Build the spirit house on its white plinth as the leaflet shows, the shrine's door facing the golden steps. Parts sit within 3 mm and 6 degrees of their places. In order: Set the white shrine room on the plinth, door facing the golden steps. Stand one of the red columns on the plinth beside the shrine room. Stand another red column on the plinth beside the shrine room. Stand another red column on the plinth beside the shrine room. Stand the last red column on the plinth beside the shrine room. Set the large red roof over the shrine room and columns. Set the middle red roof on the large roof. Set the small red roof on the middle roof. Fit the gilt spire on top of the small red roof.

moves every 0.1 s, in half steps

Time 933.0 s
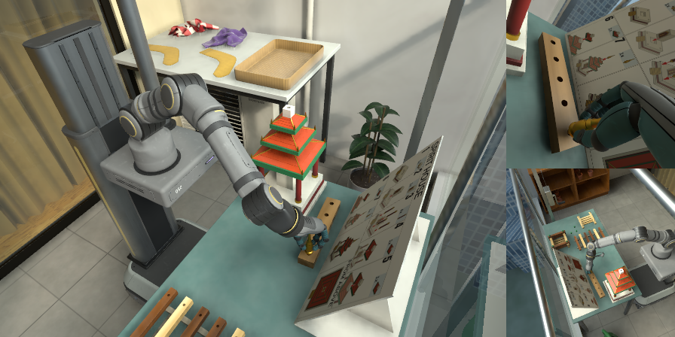C541 R519660365500600500597500524012t513525605i518551605m503549605e453586415

R499410499
R500392500
R499374504501500501500i499495499
R497364508t500507498
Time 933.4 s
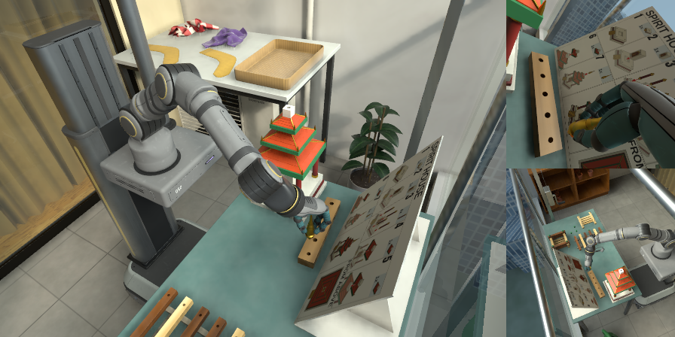C541 R519646365500600500597500524012t513525604i518551605m503549605e451580418

R495360521
R494362537i500494498
R492368555t501508498
R490374568m501497499
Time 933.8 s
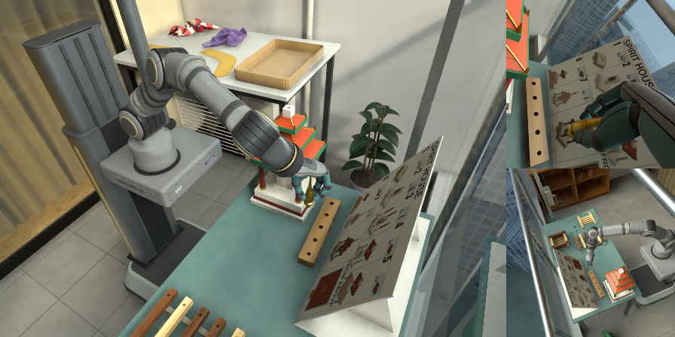C541 R519622371500600500597500524012t512525604i518551605m503549605e447573422

R489380583e466448560
R489386592e462450564
R486392600501500501500e457452564
R486398606
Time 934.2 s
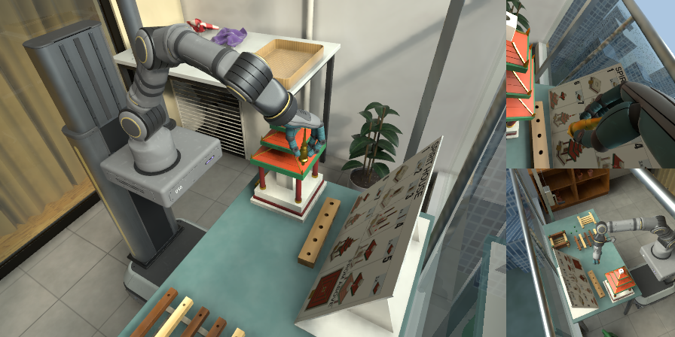C541 R517604386500600500597500524012t513525604i518551605m504549605e441565432

R485404612
R484410616
R483418620501498501500
R484426621
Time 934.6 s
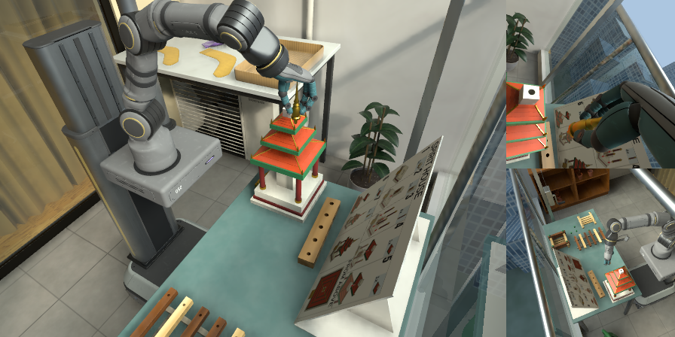C541 R514590404499600500597501524012t513525604i518551605m504549605e431559441

R484444616
R487462602500500503500
R490484573
R495502547
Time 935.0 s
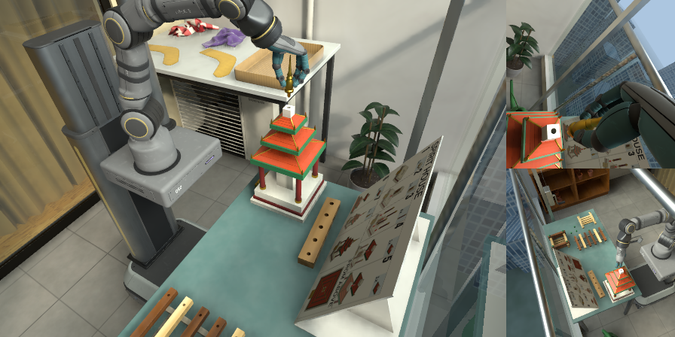C541 R512584420498600500597502524012t513525604i518551605m504549605e422556446

R497518523
R498528510
R500534503
R500534500
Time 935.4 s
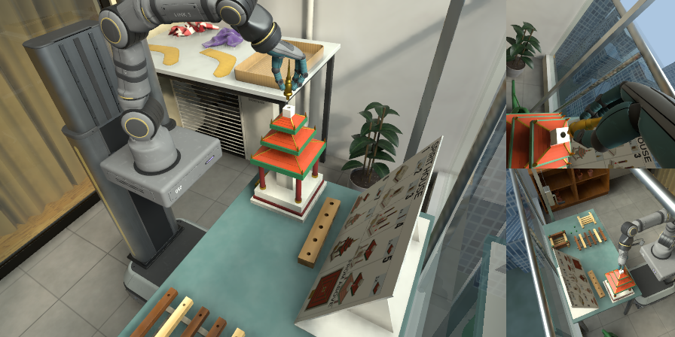C541 R512588422498600500597502524012t513525604i518551605m504549605e420555446

R500524500
hold
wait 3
R500500497
R501502496501500499500
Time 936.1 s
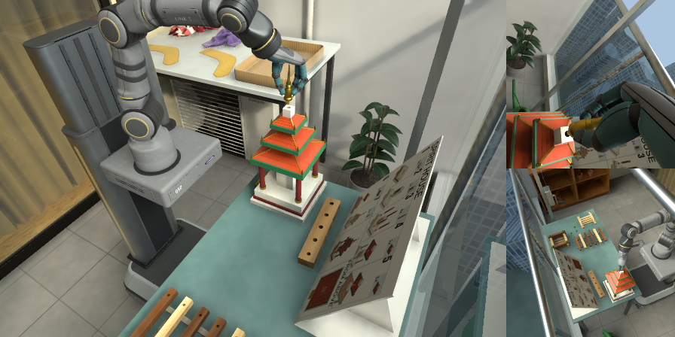C541 R512591422498600500597502524012t513525604i518551605m504549605e419555446

R501506496
R501510496t502508498
R500512497
R500514497
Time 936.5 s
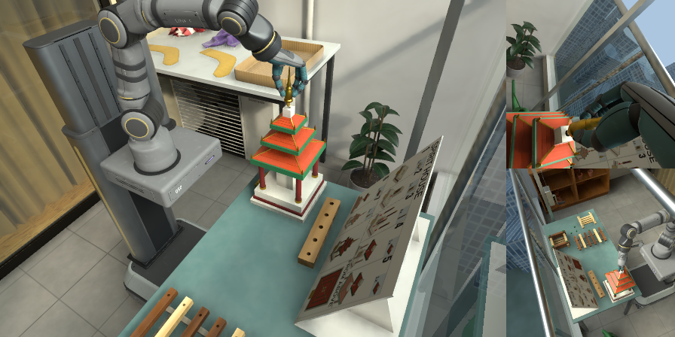C541 R512592422499600501597501524012t513525604i518551605m504549605e419555446

R500514497
R500516500
R500516500
R500516500
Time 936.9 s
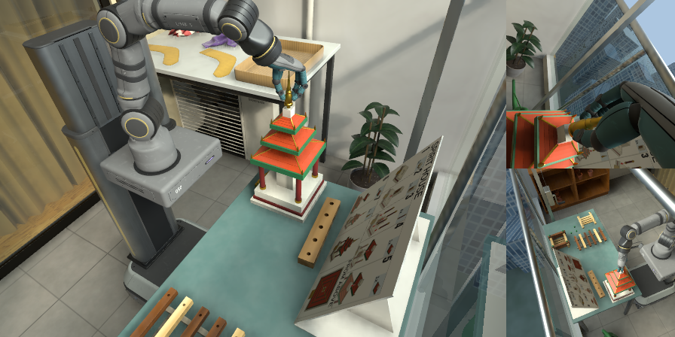C541 R512594422499600501597501524012t514525604i518551605m504549605e419555446

R500514497
R500510497
hold
hold
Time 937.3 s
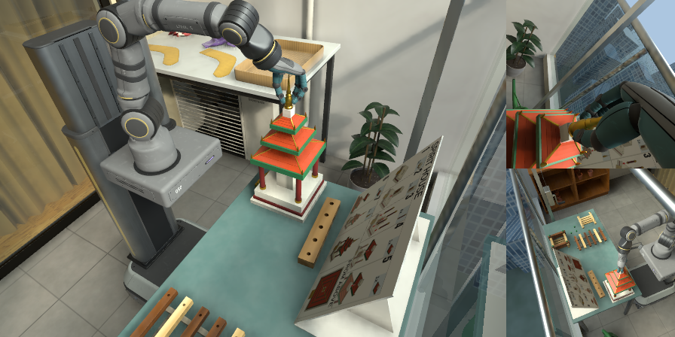C541 R512596422499600501597501524012t514525604i518551605m504549605e418555446

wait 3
R501500499
R504500499
hold
hold
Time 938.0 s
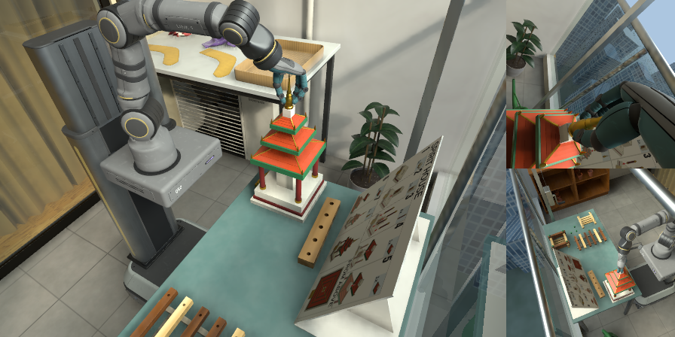C541 R513596422499600501597501524012t514525604i518551605m504549605e419555446

hold
Rt500507499i499496499m500499500
Rt500503500i500498500
Rt500499500i500501500m500501500
Ri500501500
Rt500498500i500502500m500502500
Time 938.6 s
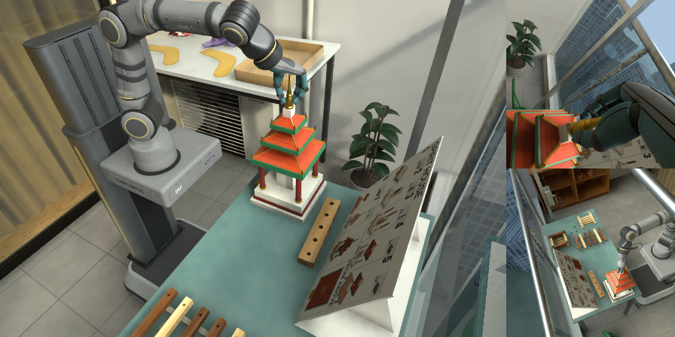C541 R513596422499600501597501524015t514523605i518552606m504550605e419555446

Rt500498500i500503500m500503500
Rt500495500i500506500m500507500
Rt500493500i500508500m500510500
Rt499496500
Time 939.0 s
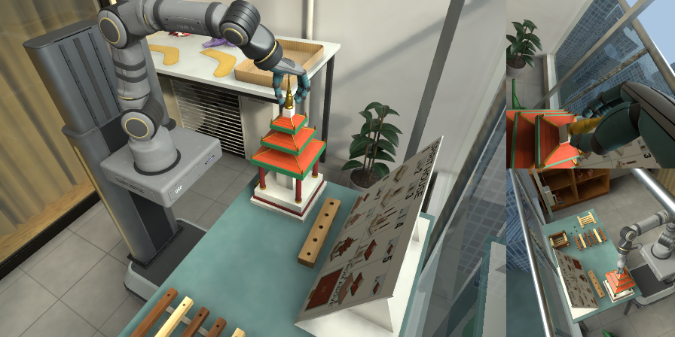C541 R513596422499600501597501524028t513518605i518559606m504558605e419555446

Rt499499500
Rm500501500
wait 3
R500486497
R500470497
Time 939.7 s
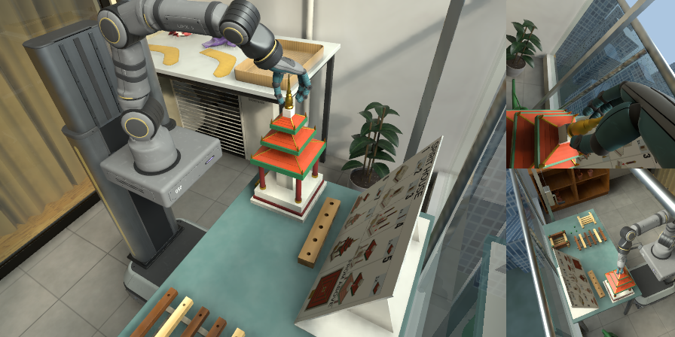C541 R513595422499600501597501524030t513518605i518561606m504561605e419555446

R500444497
R499424499
R497402497
R493390496t500499500i499501500m500501500
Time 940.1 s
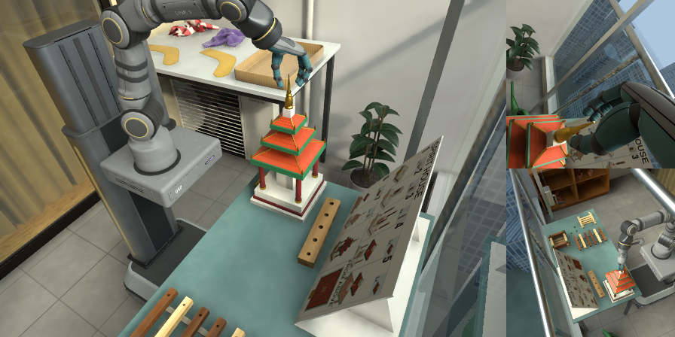C541 R513583421499600501597501524030t513518605i518561606m504561605e421555446

R485394487t500493500i499507500m500507500
R472410480t500490500i500509500m500510500
R455436468
R441460459
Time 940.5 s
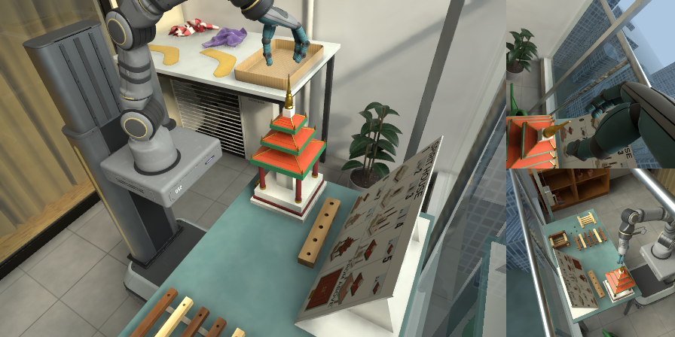C541 R508570418499600501597501524048t513509605i518569606m504570606e424556445

R426486449
R413508442
R413524442
R422532448
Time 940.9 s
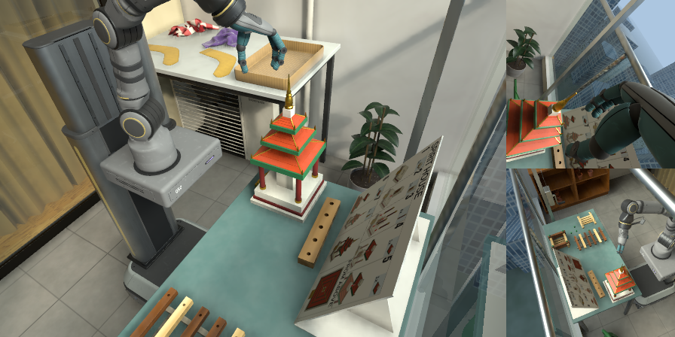C541 R495571410499600501597501524049t513508605i518570606m504571606e417555445

R440532458
R457526470
R475516483
R487508490
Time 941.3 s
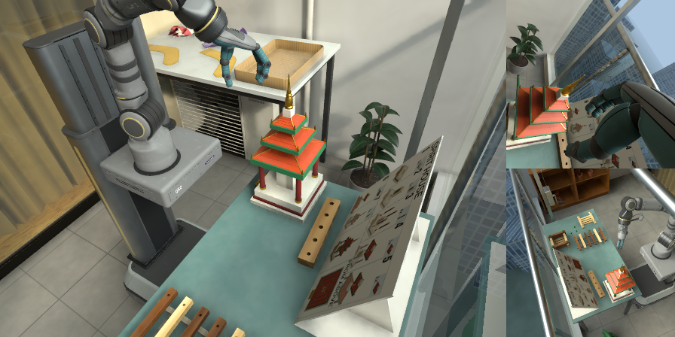C541 R488574405499600501597501524049t513508605i518570606m504571606e411554446

hold
hold
hold
hold
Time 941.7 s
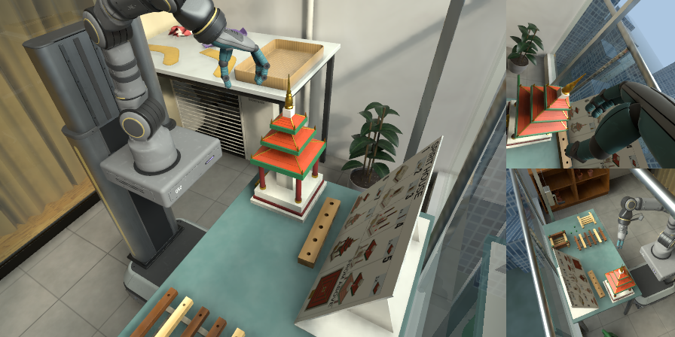C541 R488575405499600501597501524049t513508605i518570606m504571606e411554446

hold
hold
hold
hold
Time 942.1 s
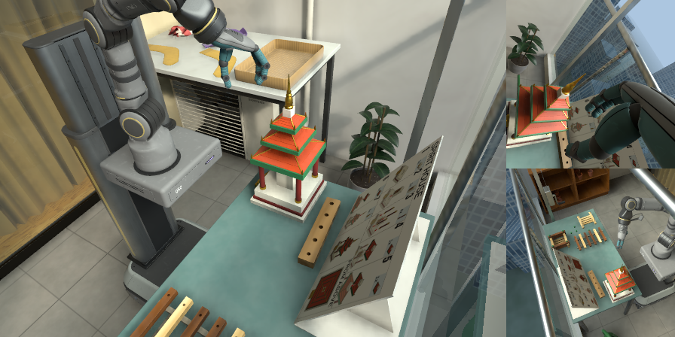C541 R488575405499600501597501524049t513508605i518570606m504571606e411554446

done
